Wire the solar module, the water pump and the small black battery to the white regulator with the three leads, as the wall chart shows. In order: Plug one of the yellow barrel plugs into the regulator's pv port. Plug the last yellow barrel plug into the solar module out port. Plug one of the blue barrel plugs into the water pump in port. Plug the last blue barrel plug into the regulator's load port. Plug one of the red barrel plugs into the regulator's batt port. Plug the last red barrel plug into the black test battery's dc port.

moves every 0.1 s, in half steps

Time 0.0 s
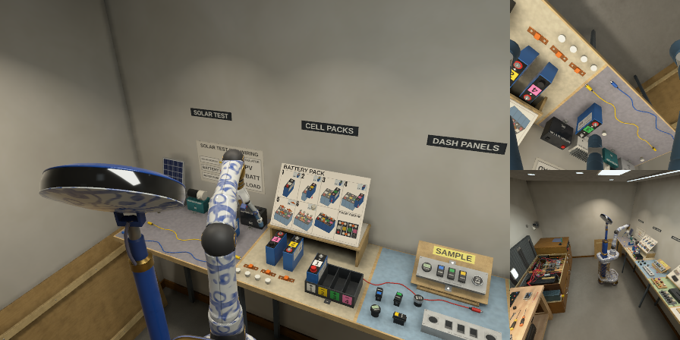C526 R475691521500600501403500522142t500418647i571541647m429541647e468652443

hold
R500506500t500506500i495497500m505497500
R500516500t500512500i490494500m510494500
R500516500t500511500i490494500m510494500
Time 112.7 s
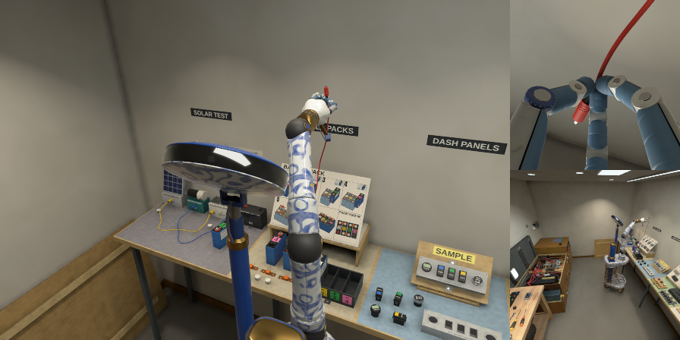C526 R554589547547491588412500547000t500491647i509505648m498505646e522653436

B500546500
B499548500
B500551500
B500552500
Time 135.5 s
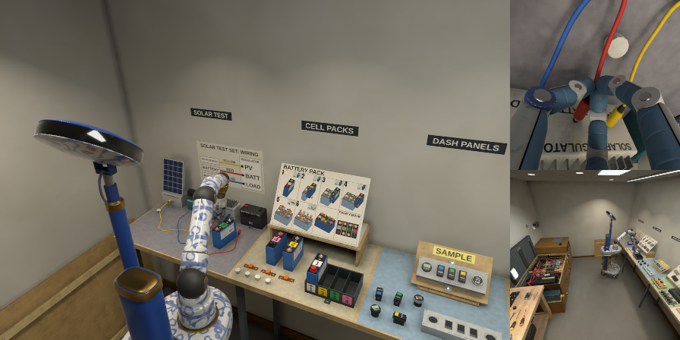C526 R433768652477596516418472551000t500491647i509505648m498505646e438689563

R501502509
R503502508
R505502507
hold
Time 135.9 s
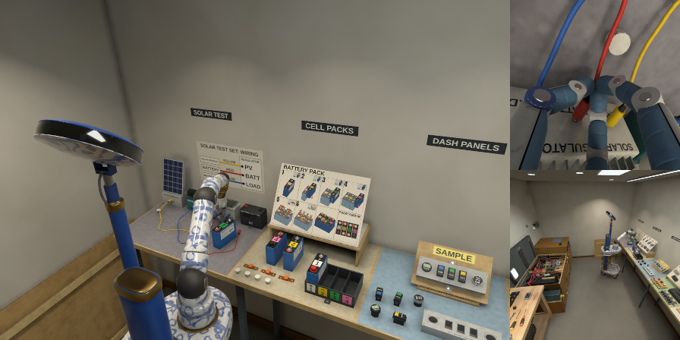C526 R433769653477596515418472550000t500491647i509505648m498505646e438690565

hold
hold
R505500507502502499500
R507502510
R508502514503502498500
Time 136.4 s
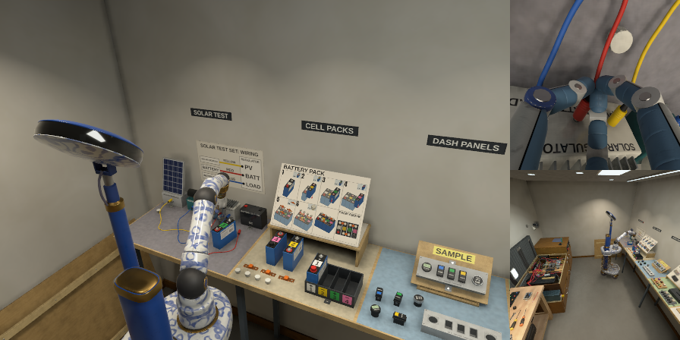C526 R433770654477596516419472551000t500491647i509505648m498505646e438691565

R510500515
R509500513
R510500510503500498500
hold
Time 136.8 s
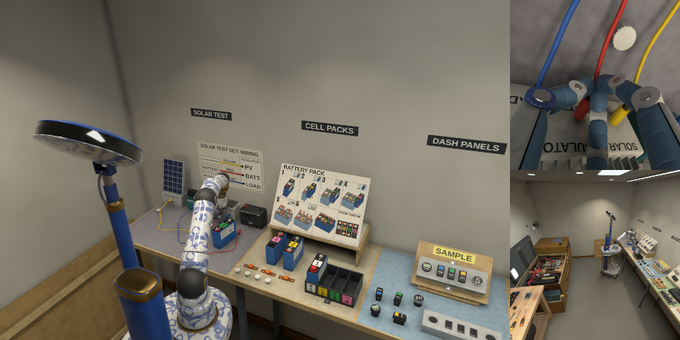C526 R433770654478596517418473551000t500491647i510504649m499505645e438692566

hold
R511498512504502499500
R513496515506502498500
R514496517
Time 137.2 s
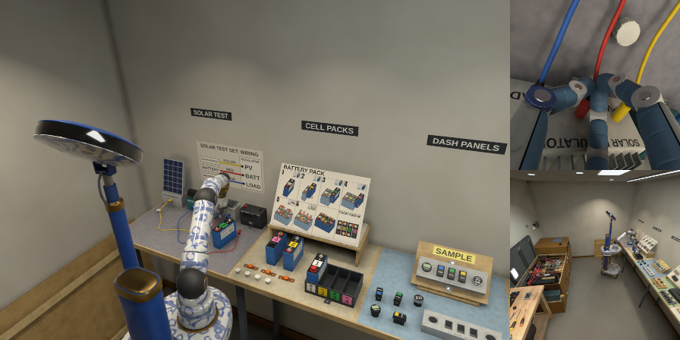C526 R434769655478596518418472551001t500491647i511503649m500505645e439692565

R512498516503502498500
R512500516
Ri482493490
hold
Rt500511495
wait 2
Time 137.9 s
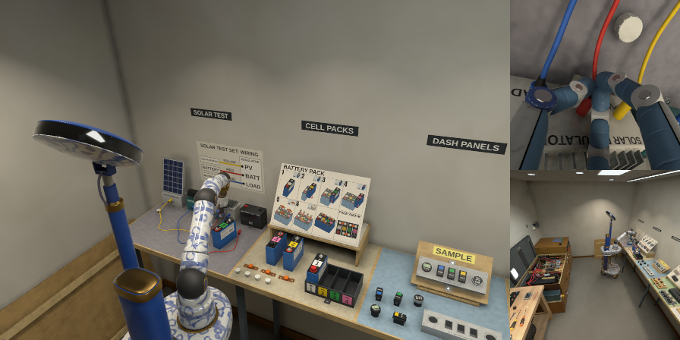C526 R435769656479596519419472551001t500492647i512502649m503505644e439692566

R506500505
R503500500500500500500
R499500498
R499500498498500501500
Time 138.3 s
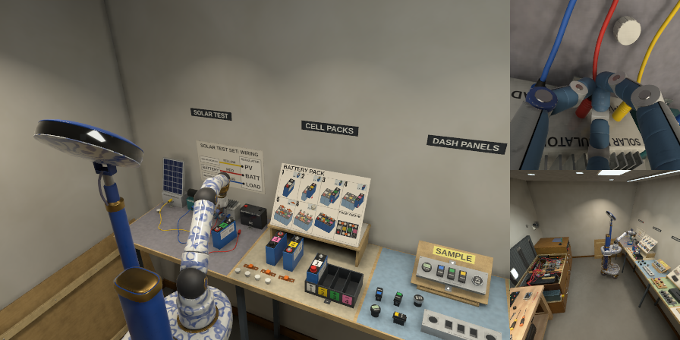C526 R434769655479596518419472551001t500492647i512503649m503506644e439691565

R499500498
R500500500
hold
hold
R499500498498498501500
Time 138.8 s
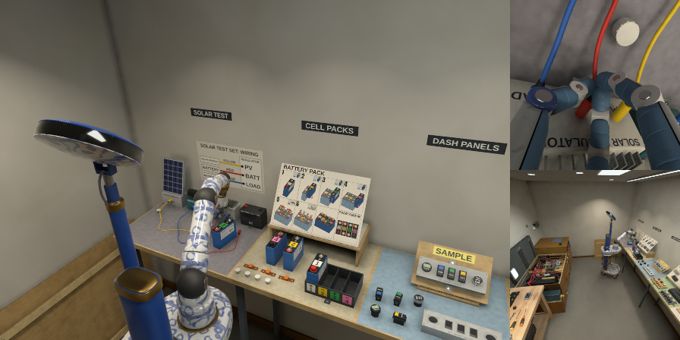C526 R434769655478596518419472551001t500492647i512503649m502506644e439691565

hold
R499500498
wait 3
Rt500506496i486496492m499494498
R499500498t500498498i495501496m491499501
Rt500493500i501504498m485502503
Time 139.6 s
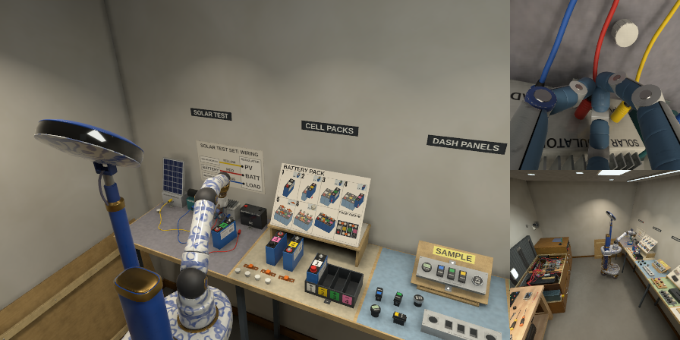C526 R434769655478596517418472551001t500492646i512503648m501505643e439692565

Rt500492500i502505498m485505503
Rt500493501i502504499m485504504
Rt500498500m486503504
Rm488501503
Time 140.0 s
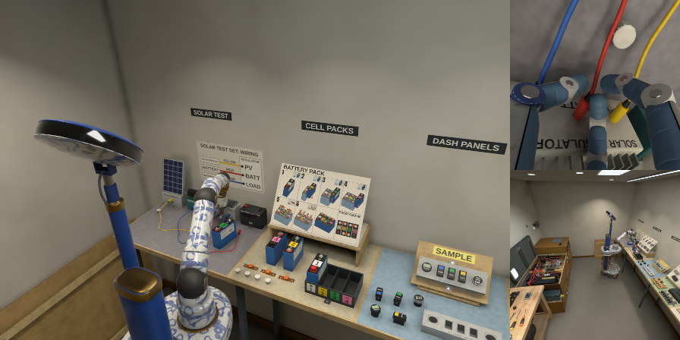C526 R433769654477596517418472550014t500484647i513508646m491509645e439691565

Rm488500503
Rm488499503
Rm488498504
Rm487498504
Rm487498504
R504498502t500497500i503501500m483499504
R502474496t500495500i505502500m480501503
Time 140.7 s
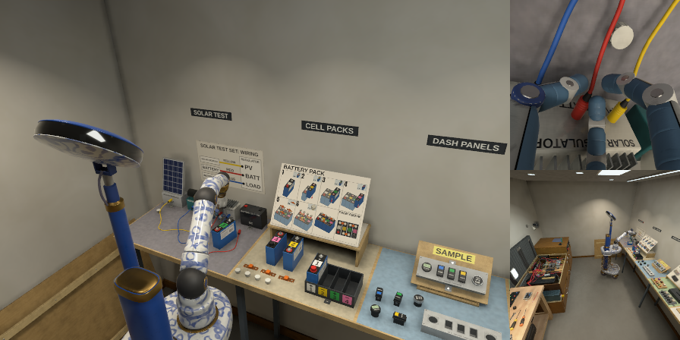C526 R433768654477596517418472550018t500483647i514508646m486510646e439691565

R500446490m480501503
R500418476498502497500i503502500m487501501
R500406461495502493500m498501500
R509414437493502493500m509501499
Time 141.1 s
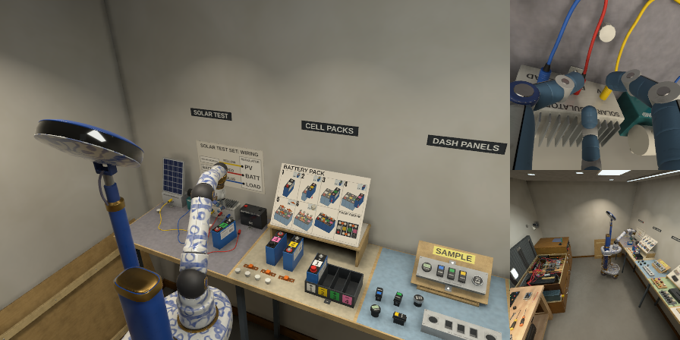C526 R434752648480597516418475552033t500479647i518510646m470511649e437683559

R521432419491502491500m512500498
R534452405491504491500m510500498
R538470397490504490500
R543484394490502490500
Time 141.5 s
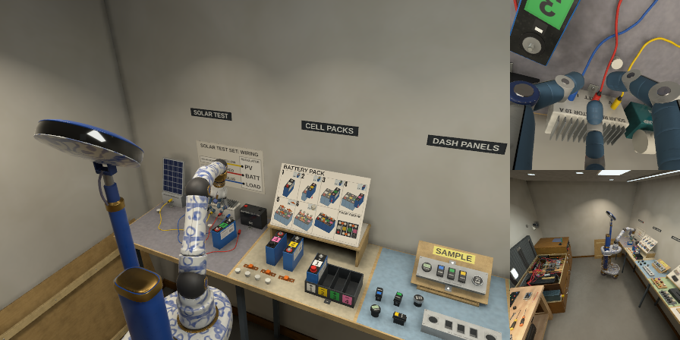C526 R440743628487599511418483555026t500479647i518511646m481511647e436669545

R544492396489502488500
R546500395489502488500
R547510396488504489500
R546524399489504491500
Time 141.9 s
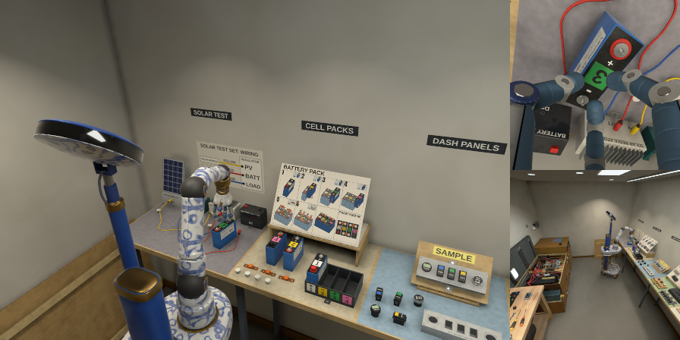C526 R450744607495600505419493558026t500479647i518511646m481511647e436660529

R545540407490502490500
R536566430491502491500
R526586457494502495500e499504513
R516584481
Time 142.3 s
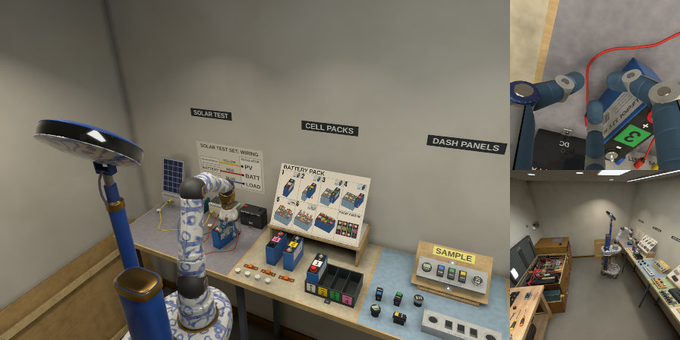C526 R457759595499600501419499559026t500479647i518511646m481511647e436658525

R508566494
R503540500499500498500
R501520502
hold
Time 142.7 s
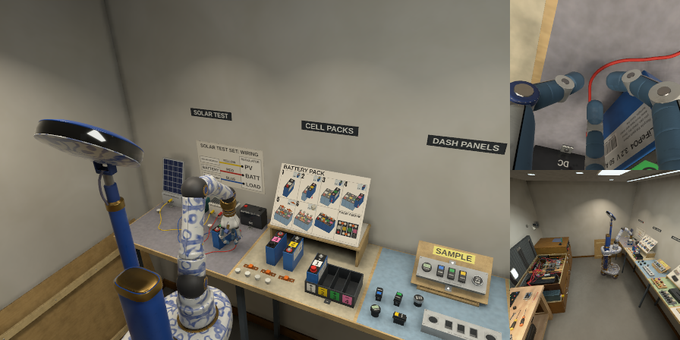C526 R458766594500600500419500559026t500479647i518511646m481511647e436660529

hold
R500500500
hold
R501502502
R504516512501496502500
R504530524502494503500
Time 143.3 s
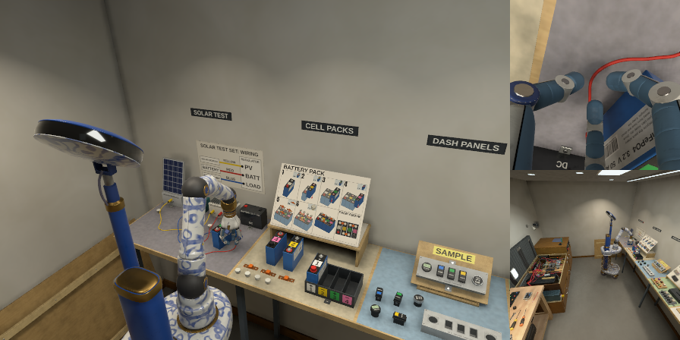C526 R458768596499600500418499557026t500479647i518511646m481511647e437661531

R503542525502494503500
R503546518502494503500
R500540510
R498528504
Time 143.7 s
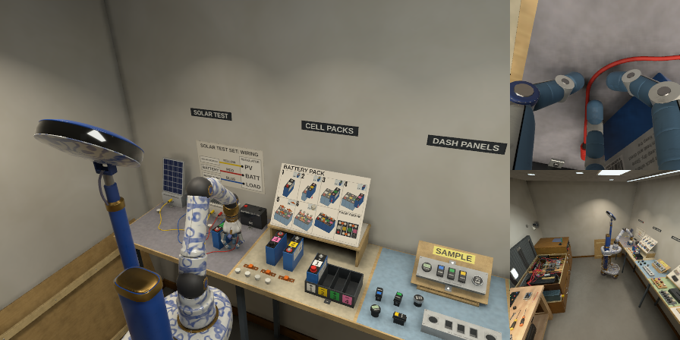C526 R458777600497600501416497555026t500479647i518511646m481511647e439665538

R497514500
R500504500
hold
hold
Rt500504500i496498500m504498500
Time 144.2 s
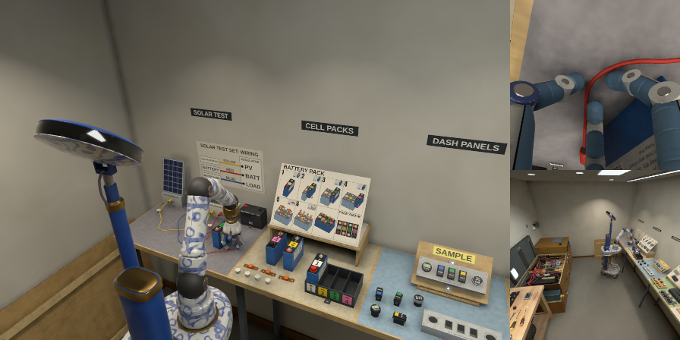C526 R458778600498600501416497555026t500480646i518511646m481511647e439665538

hold
Rt500505500i496498500m504498500
Rt500505500i496497500m504497500
Rt500504500i496497500m504497500
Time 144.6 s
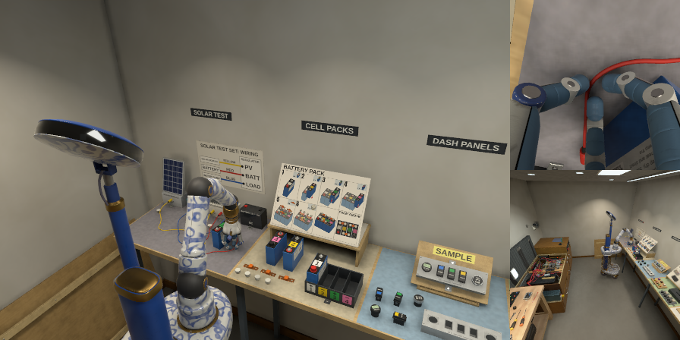C526 R458778600498600501416497555015t500486646i514508647m486508647e439665538

Rt500505500i496497500m504497500
Rt500504500i496498500m505498500
Rt500504500i495498500m505498500
Rt500505500i495498500m505498500
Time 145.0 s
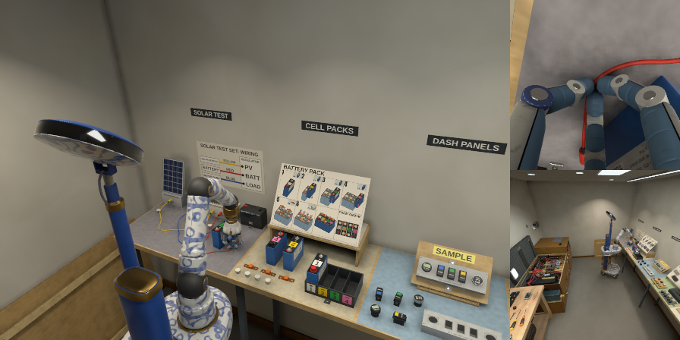C526 R458778600498600501416497555004t500490647i509505647m491505647e439665538

Rt500505500i495497500m505497500
Rt500505500i495497500m505497500
Rt500506499i495496499m506496499
Rt500507499i494496499m506496499
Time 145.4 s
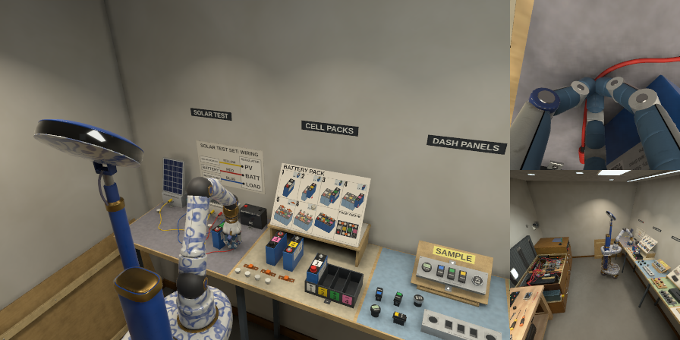C526 R458778600498600502416497555000t500493648i506504648m494504648e439665538

Rt500504498i495497497m504497497
Rt500508496i490494495m509494495
Rt500512493i486491491m514492491
Rt500513493i485491490m515491490
